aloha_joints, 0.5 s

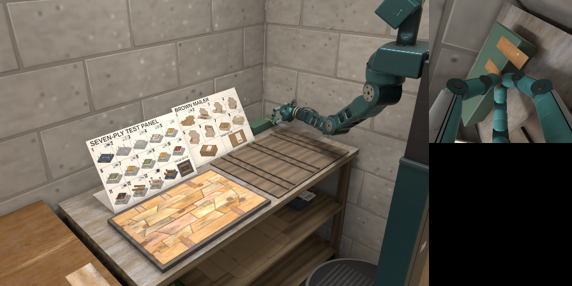R joints 29 41 42 -70 34 -110, 754 -235 57, 82 4 -57, -57 -3 -82, 5, tips 0 -11 152, 9 5 152, -9 5 152. Torso joints 595. Base. Camera -466 1303 867, 67 -60 -44, -68 -74 -3
[0.508, 0.724, 0.728, -1.222, 0.596, -1.924, 0.03, 0.000, -0.011, 0.152, 0.009, 0.005, 0.152, -0.009, 0.005, 0.152, 0.595, 0.000, 0.000, 0.000]

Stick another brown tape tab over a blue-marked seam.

[0.508, 0.709, 0.804, -1.309, 0.578, -1.819, 0.02, 0.000, -0.010, 0.152, 0.009, 0.005, 0.152, -0.009, 0.005, 0.152, 0.595, 0.000, 0.000, 0.000]
